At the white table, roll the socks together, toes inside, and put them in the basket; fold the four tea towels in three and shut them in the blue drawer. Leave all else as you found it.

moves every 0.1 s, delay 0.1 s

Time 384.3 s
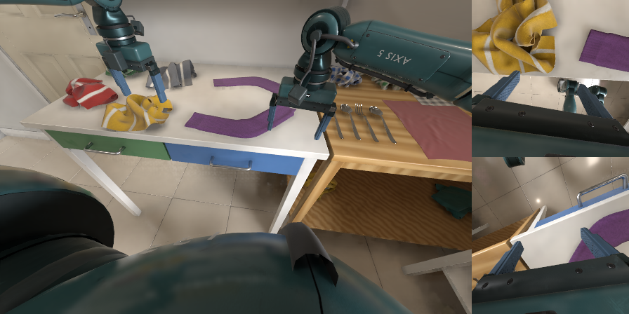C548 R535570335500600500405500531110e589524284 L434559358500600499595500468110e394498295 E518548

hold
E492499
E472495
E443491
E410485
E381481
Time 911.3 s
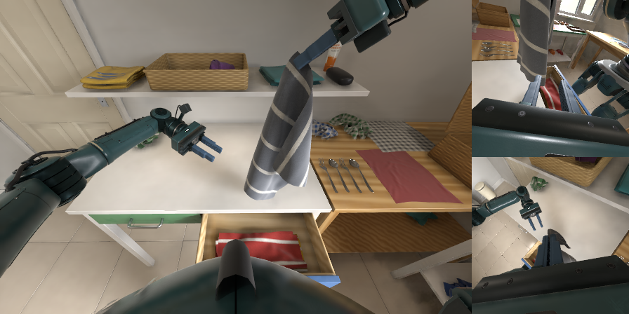C543 R527521337444571543563503577002e615515277 L484587343584531456454500411034e408563299 E500543

R500500500500499500500
hold
hold
hold
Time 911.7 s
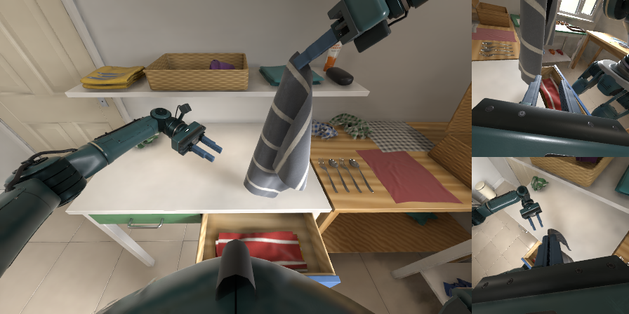C543 R527521337444571543563503578002e615515277 L484587343584531456454500411034e408563299 E500543

hold
hold
hold
hold
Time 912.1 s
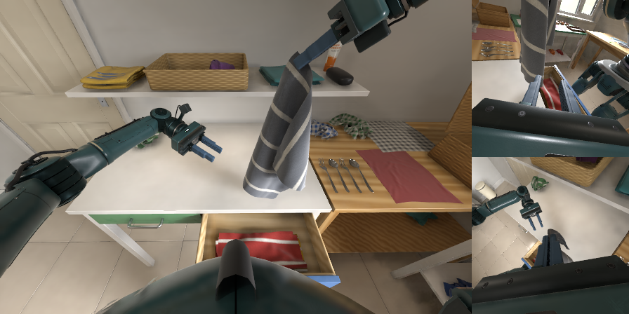C543 R527521337444571543563503578002e615515277 L484587343584531456454500411034e408563299 E500543

hold
hold
hold
hold
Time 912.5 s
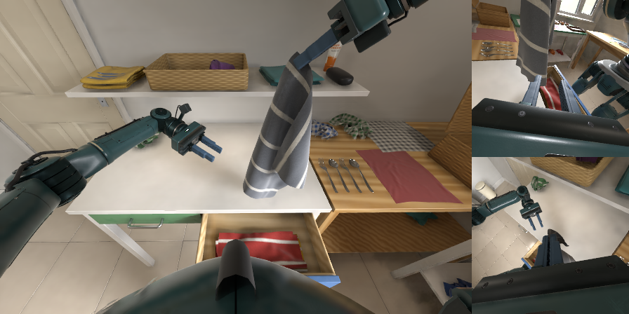C543 R527521337444571543563503578002e615515277 L484587343584531456454500411034e408563299 E500543

hold
hold
hold
hold
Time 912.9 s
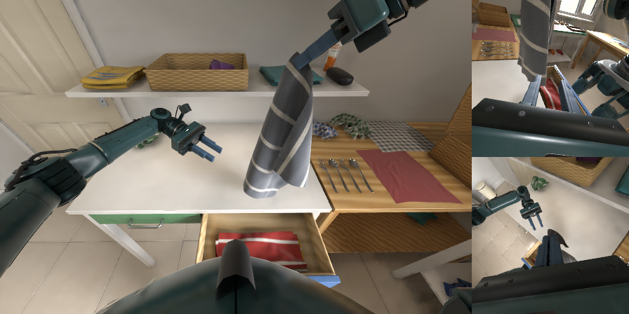C543 R527521337444571543563503578002e615515277 L484587343584531456454500411034e408563299 E500543

hold
hold
hold
hold
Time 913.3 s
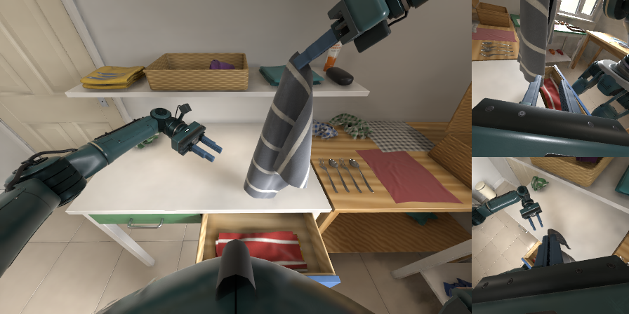C543 R527521337444571543563503578002e615515277 L484587343584531456454500411034e408563299 E500543

hold
hold
hold
hold
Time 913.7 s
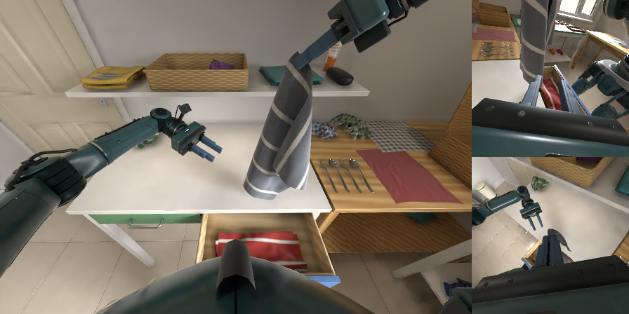C543 R527521337444571543563503578002e615515277 L484587343584531456454500411034e408563299 E500543

hold
hold
hold
hold
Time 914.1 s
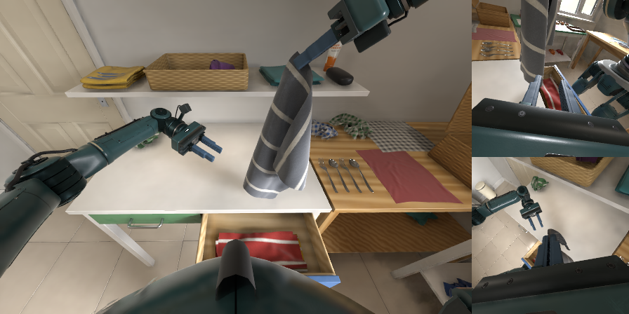C543 R527521337444571543563503578002e615515277 L484587343584531456454500411034e408563299 E500543

hold
hold
hold
hold
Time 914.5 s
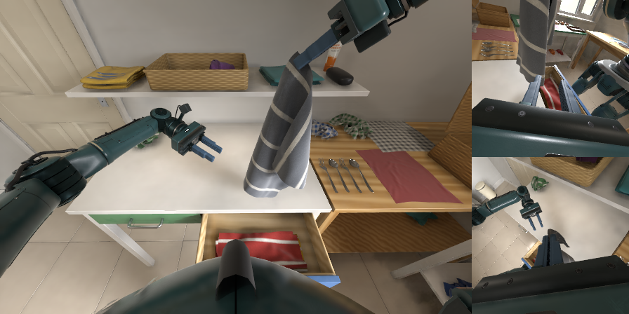C543 R527521337444571543563503578002e615515277 L484587343584531456454500411034e408563299 E500543

hold
hold
hold
hold
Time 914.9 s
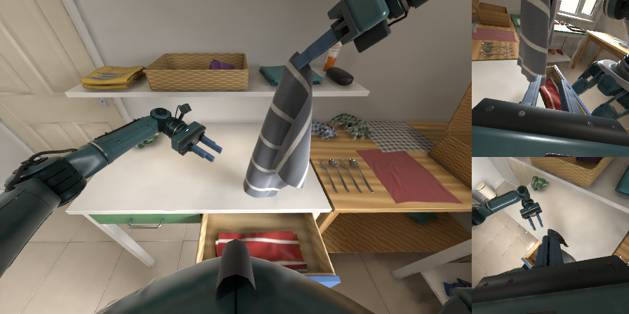C543 R527521337444571543563503578002e615515277 L484587343584531456454500411034e408563299 E500543

hold
hold
hold
hold
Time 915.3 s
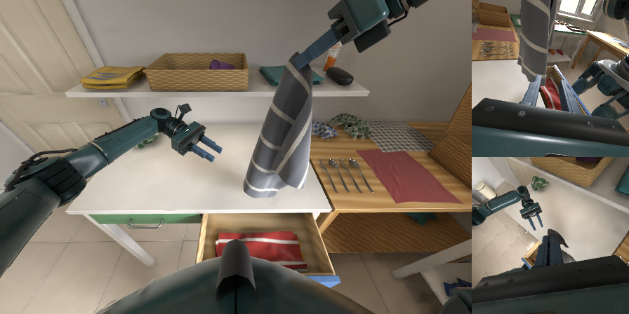C543 R527521337444571543563503578002e615515277 L484587343584531456454500411034e408563299 E500543

hold
hold
hold
hold
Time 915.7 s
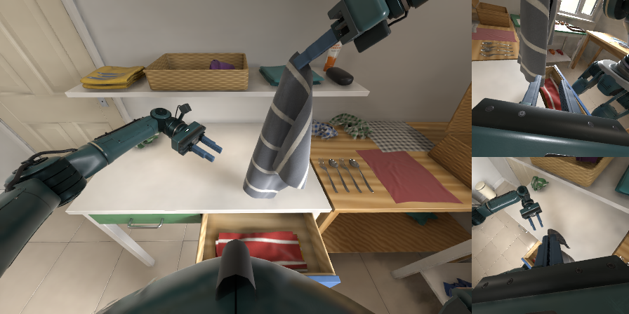C543 R527521337444571543563503578002e615515277 L484587343584531456454500411034e408563299 E500543

hold
hold
hold
hold
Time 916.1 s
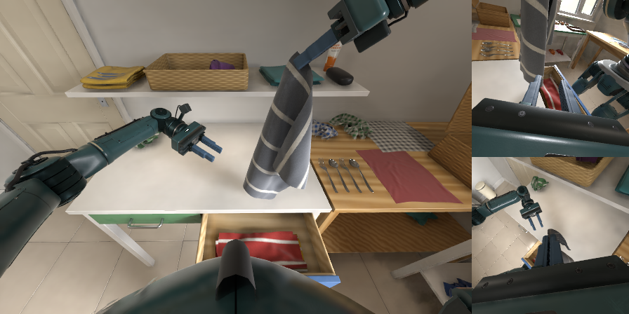C543 R527521337444571543563503578002e615515277 L484587343584531456454500411034e408563299 E500543

hold
hold
L501500498500498500500e493498497
L503500494500495500500
L506500489500490500500
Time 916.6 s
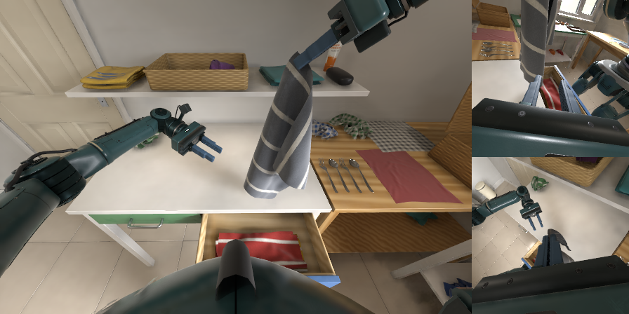C543 R527521337444571543563503578002e615515277 L484587343585531457455500411034e407562298 E500543

L509501484500486500500
L510501481500484500500
L510500480500483500500
L510500480500483500500
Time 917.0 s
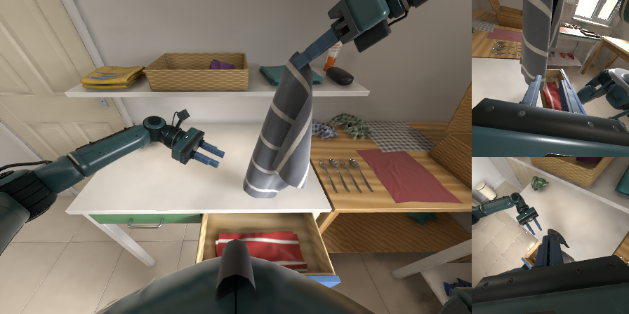C543 R527521337444571543563503578002e615515277 L488587337591531473471500404034e395565290 E500543

L511500480500483500500e475496477
L511500481500484500500e479493481
L509500483500485500500
L507500487500488500500
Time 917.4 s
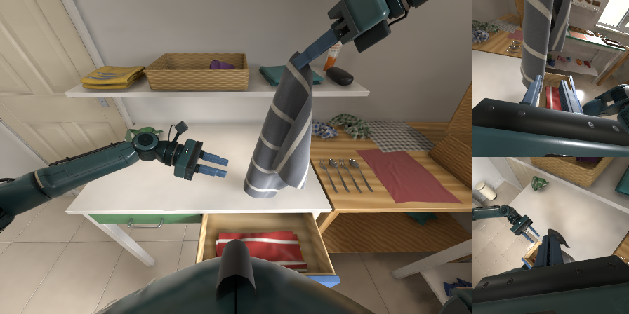C543 R527521337444571543563503578002e615515277 L492587329595531496496500400034e385564280 E500543

L505500491500492499500
hold
hold
hold
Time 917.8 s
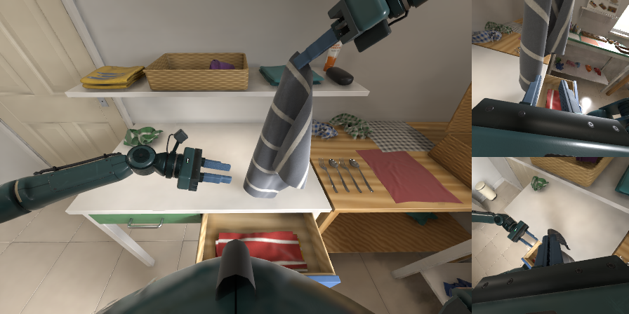C543 R527521337444571543563503578002e615515277 L495587325595531508508500400034e381562277 E500543

hold
hold
hold
hold
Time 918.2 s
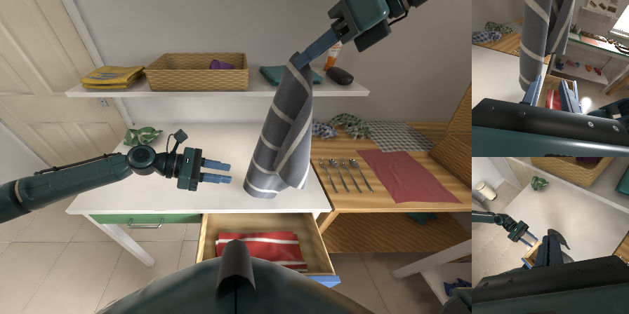C543 R527521337444571543563503578002e615515277 L494587325595531507508500400034e381562277 E500543

hold
hold
hold
hold
